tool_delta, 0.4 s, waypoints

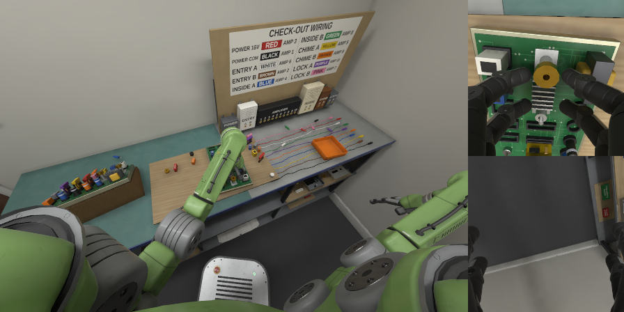R 564 582 162, 0 100 0, -12 0 99, 126, tips 18 -74 147, 18 74 147, -18 74 147, -18 -74 147. L -10 628 382, -3 100 8, -93 0 -36, 29, tips 18 23 146, 18 -23 147, -18 -23 147, -18 23 146. Base. Camera 708, 0 79 62, 100 0 0

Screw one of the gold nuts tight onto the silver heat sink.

R500500500m500500500 L508514500490500393499t500500500i500500499m500500499r500500500 B500500500
